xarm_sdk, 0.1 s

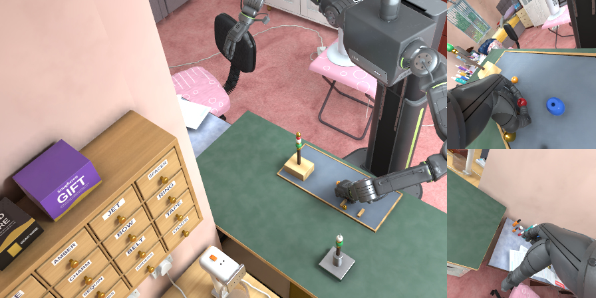R 456 -350 316, 0 0 -100, 100 0 0, 81, tips 13 -10 103, 18 89 104, 3 90 105, -11 90 102, -24 88 86. L 444 268 6, 0 0 -100, 9 100 0, 5, tips 14 -26 90, 15 -50 91, 6 -37 54, -8 -34 49, -18 -34 44. Base. Camera 1162 920 1433, -26 -60 -76, -83 53 -14
right.set_servo_cartesian([456.0, -349.8, 316.1, -179.9, -0.1, 90.0])
right.set_gripper_position(850)
right.move_thumb(12.5, -10.4, 103.3)
right.move_index(17.7, 89.0, 104.3)
right.move_middle(3.3, 89.6, 105.3)
right.move_ring(-10.5, 89.9, 102.2)
right.move_little(-23.7, 87.8, 85.8)
left.set_servo_cartesian([444.2, 268.0, 5.7, 179.8, -0.1, 174.8])
left.set_gripper_position(54)
left.move_thumb(14.3, -25.8, 89.9)
left.move_index(15.1, -49.9, 91.4)
left.move_middle(5.7, -37.2, 54.4)
left.move_ring(-8.3, -34.4, 49.2)
left.move_little(-18.3, -34.4, 44.1)
base.move(0.0, 0.0, 0.0)

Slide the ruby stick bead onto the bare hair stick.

right.set_servo_cartesian([456.0, -349.9, 316.1, -179.8, -0.1, 90.0])
left.set_servo_cartesian([445.2, 267.9, 5.1, 179.8, -0.1, 174.8])
left.set_gripper_position(0)
left.move_thumb(14.7, -29.7, 88.6)
left.move_index(16.1, -46.6, 90.3)
left.move_middle(5.7, -37.2, 54.5)
left.move_ring(-8.3, -35.0, 48.6)
left.move_little(-18.0, -34.4, 44.3)
base.move(-0.1, 0.0, 0.0)
